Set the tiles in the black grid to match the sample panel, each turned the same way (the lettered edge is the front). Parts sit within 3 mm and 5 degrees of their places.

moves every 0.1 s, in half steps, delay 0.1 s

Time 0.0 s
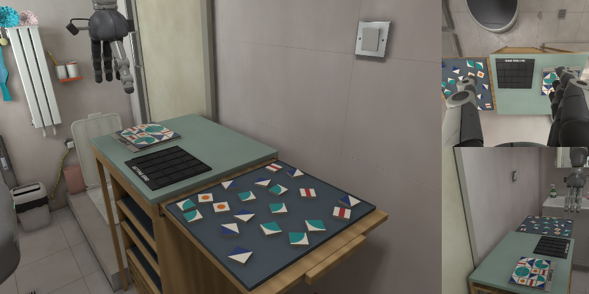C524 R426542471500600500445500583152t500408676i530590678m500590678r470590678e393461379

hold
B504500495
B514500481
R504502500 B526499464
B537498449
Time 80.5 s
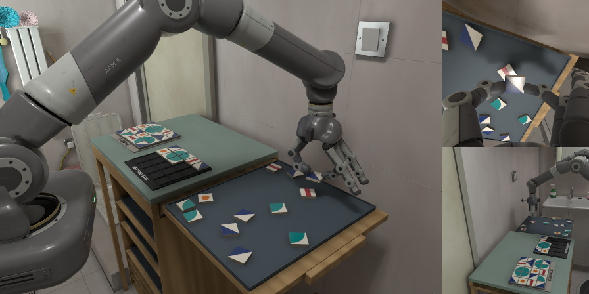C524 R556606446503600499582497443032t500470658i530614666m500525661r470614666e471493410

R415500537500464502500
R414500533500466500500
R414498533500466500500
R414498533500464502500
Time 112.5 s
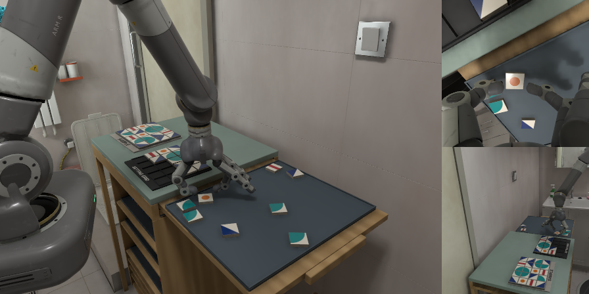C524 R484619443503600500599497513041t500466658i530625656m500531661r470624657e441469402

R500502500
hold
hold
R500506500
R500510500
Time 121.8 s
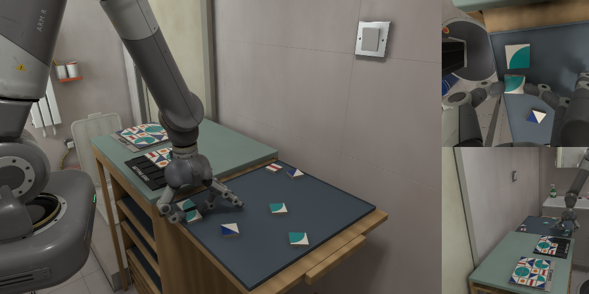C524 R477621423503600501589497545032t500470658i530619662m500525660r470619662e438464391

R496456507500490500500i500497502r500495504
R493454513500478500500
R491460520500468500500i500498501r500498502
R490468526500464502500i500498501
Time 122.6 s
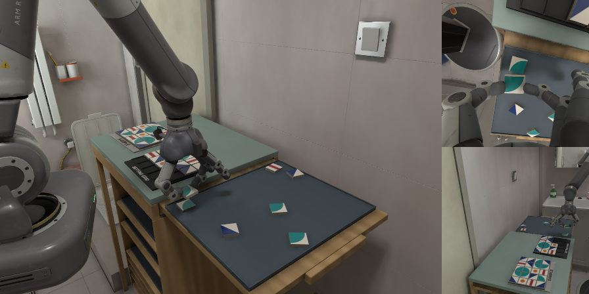C524 R473606432502600502564497576032t500470658i530613666m500525660r470613666e429461385

R485498538502464500500
R485500536501466502500
R483500537501466502500
R485500538502464500500
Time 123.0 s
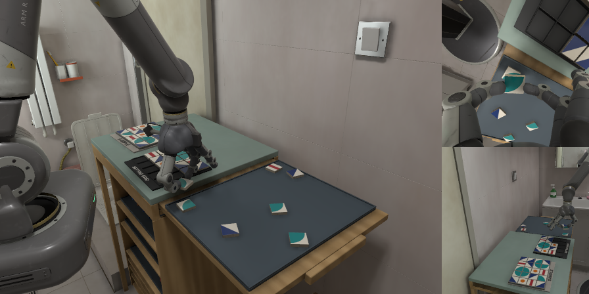C524 R469606440501600503541497591032t500470658i530613666m500525660r470613666e430462387

R485500538500464498500
R483500537500464500500
R483500539502466500500e502506517
R485500538502466500500
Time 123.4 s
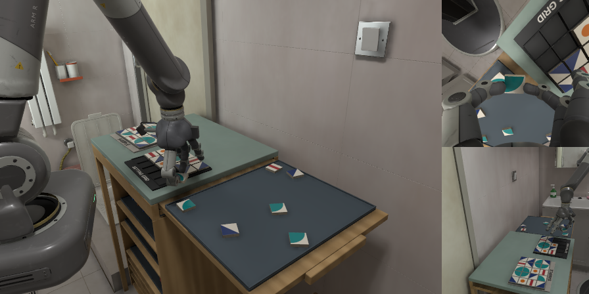C524 R466606449500600504514496599032t500470658i530613666m500525660r470613666e432463391

R485498538502464500500
R485498536502464500500
R485500538502466500500
R483500537500466500500
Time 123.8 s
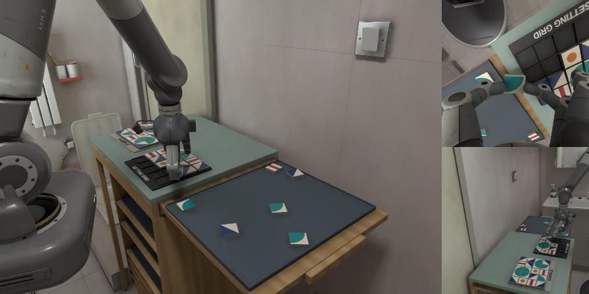C524 R462606457499600505486495599032t500470658i530613666m500525660r470613666e434464394

R483500537500464500500
R483500537502464500500
R484500539502466499500
R483504539502466500500
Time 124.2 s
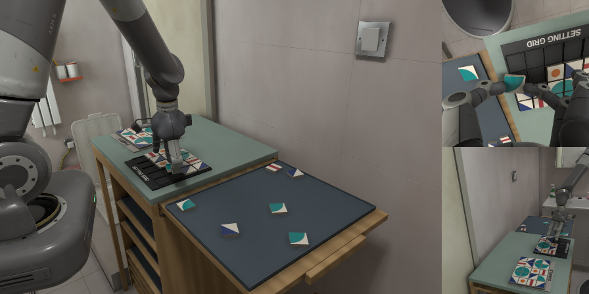C524 R458606466498600504459495591032t500470658i530613666m500525660r470613666e436467398

R482508543500470500500
R481516547500480500500
R482522541502490500500
R491524522
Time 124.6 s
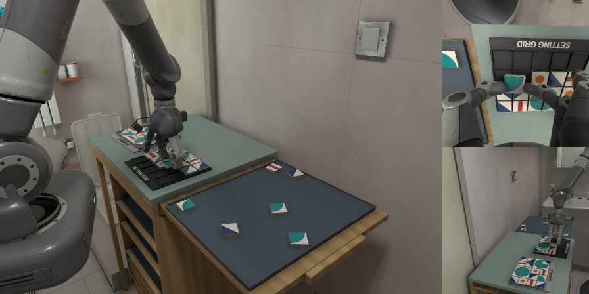C524 R454609476497600504442495581032t500470658i530613666m500525660r470613666e440471405

R498516508
R500506502
hold
hold
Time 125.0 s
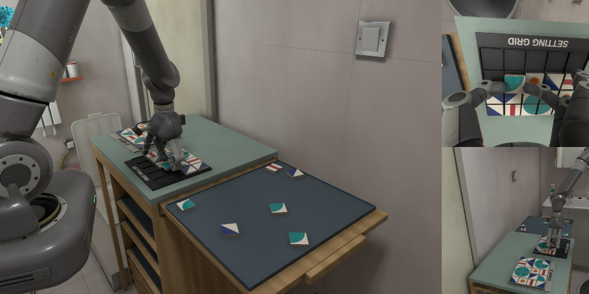C524 R453612478497600504442494581032t500470658i530613666m500525660r470613666e441472407

R500500498
hold
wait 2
R500506500498498500500
R500512498
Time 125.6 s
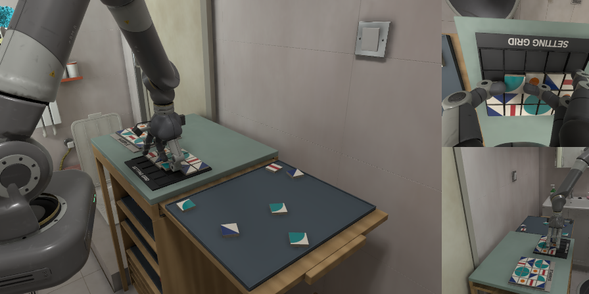C524 R453612478497600504442494581032t500470658i530613666m500525660r470613666e441472408

R500514498
R499512498
hold
R500502500
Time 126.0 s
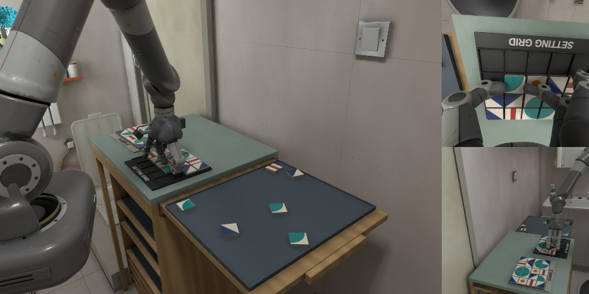C524 R453615477497600504441495581032t500470658i530613666m500525660r470613666e442473409

hold
hold
Rt500501500m500499500
R500502500t500500499m500499500
Rt500498500m500502500
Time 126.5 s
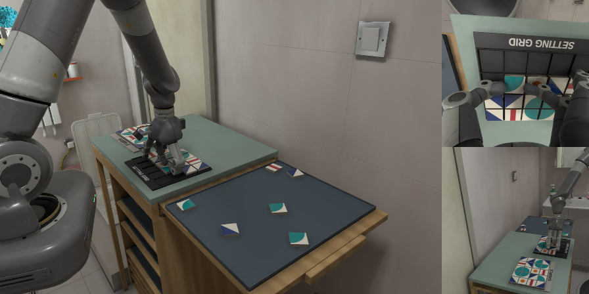C524 R453615477497600504441495581032t500470658i530613666m500525661r470614666e442473409

R500498498t500497500m500503500
R505482497t500495500m500505500
R514464491500502498500t500497500
R539458476500506498500t500499500i500505496m500503499r500505496
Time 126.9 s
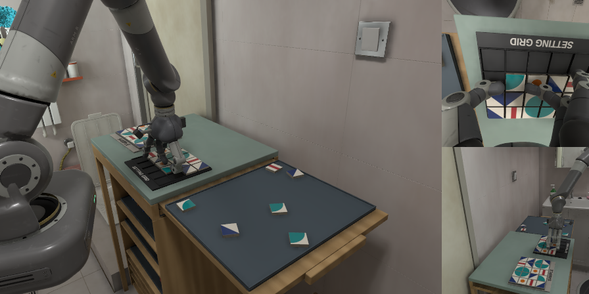C524 R455611476497600504442495581040t500466658i530613666m500529661r470614666e441471406

R561464461500512500500i500508494r500508494
R579480453500516502500i500509493m500501500r500509493
R586492449498518501500i500507495r500506495
R589498447498520500500i500504497r500503497
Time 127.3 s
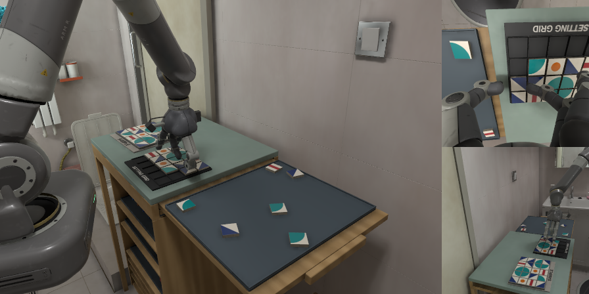C524 R471606466497600504451495587041t500466658i530623658m500531660r470623659e443469398

R589500447498520500500
R587500447498518500500r500502498
R587500447499518498500r500504496
R587500447499520498500
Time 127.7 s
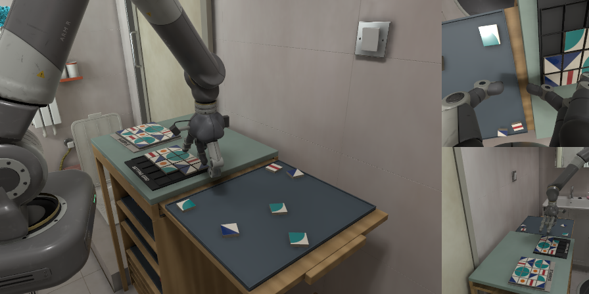C524 R491606455498600504464496593041t500466658i530624657m500531660r470621660e448470394

R587500447500520500500
R587502447500518500500r500505496
R589500447499520498500
R586500449499520498500r500503497
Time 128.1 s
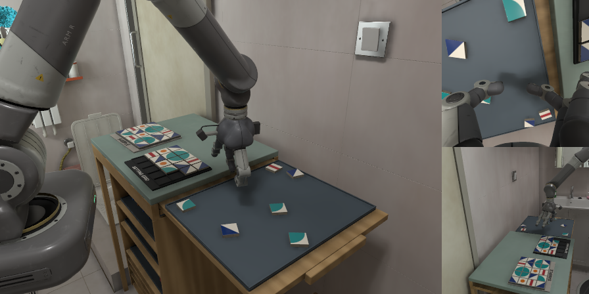C524 R510606443499600504479496598041t500466658i530624657m500531660r470625657e455472390

R584502448498518500500i500500499
R582514450498518500500r500499500
R575530454500516498500i500501499
R553546467500510498500
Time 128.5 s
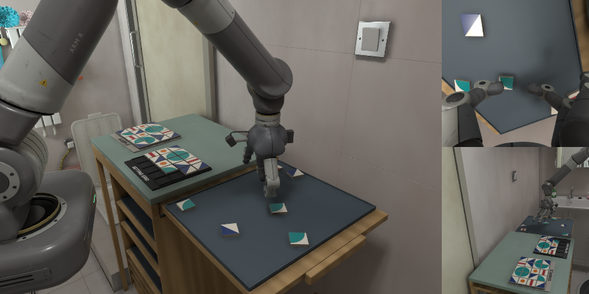C524 R528609432499600503493497600041t500466658i530624657m500531660r470624657e465477388

R531552483r500501500
R514542493r500500501
R503528497r500500501
R500512498
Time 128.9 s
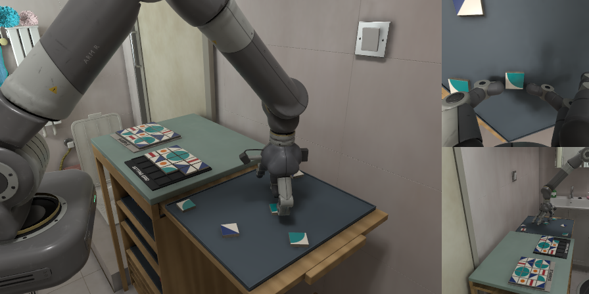C524 R533619429500600503494497600041t500466658i530625657m500531660r470625657e471483389

hold
R500500502500500500500r500501499
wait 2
R500504500
R500510500
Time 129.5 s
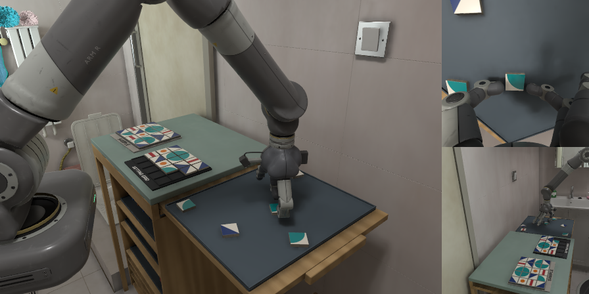C524 R533619429500600503494497600041t500466658i530625657m500531660r470623658e471483389

R500512500
R500508500
R500504500
hold
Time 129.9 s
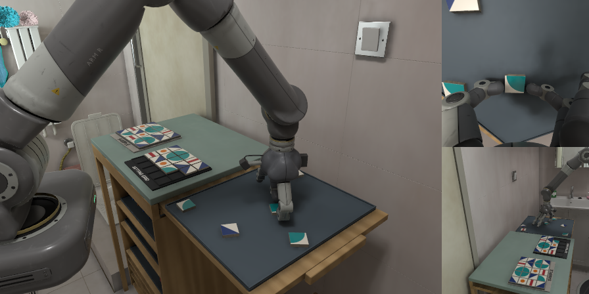C524 R533621429500600503494497600041t500466658i530625657m500531660r470623658e472484390

hold
hold
Rt500506500m500495500
hold
Rm500495500
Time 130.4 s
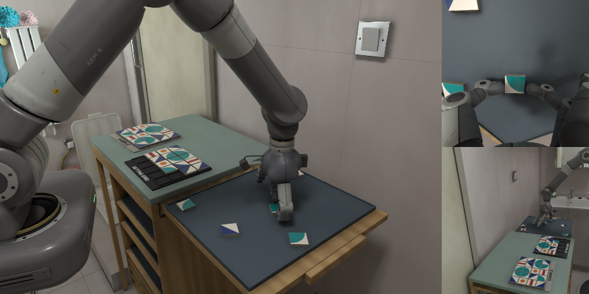C524 R533621429500600503494497600034t500470658i530625657m500528660r470623658e472484390

Rt500503500m500495500
Rt500498500m500499499
Rt500499499i500496503m500497498r500499500
R500500500i500493506r500498502
R500496500t500501499i500493506m500497499r500497502
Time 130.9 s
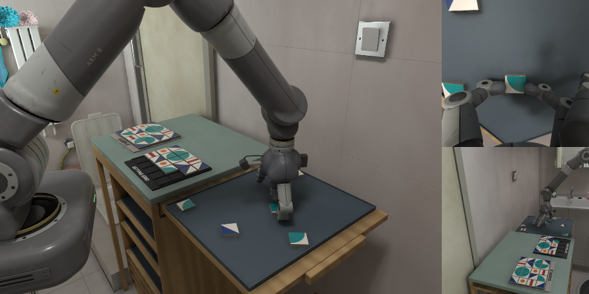C524 R533621429500600503494497600032t500470658i530623659m500525660r470621660e472484390

R498484501t500502500i500494505r500499501
R496468501i500495504m500498500
R484450506500496500500i500496503r500501499
R465436518500488500500m500497499
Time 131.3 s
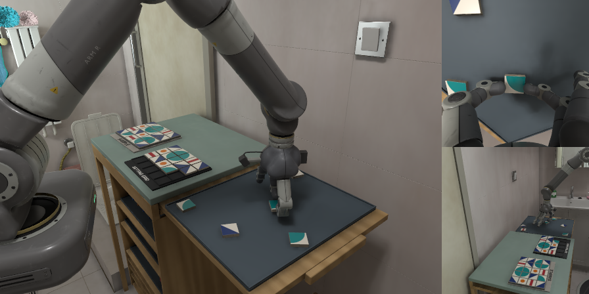C524 R532616429500600503494497600032t500470658i530615665m500525660r470618663e468480388

R444442530500484500500i500498501
R424464542500482502500r500498501
R415486548500478502500
R410498549500478502500r500497502
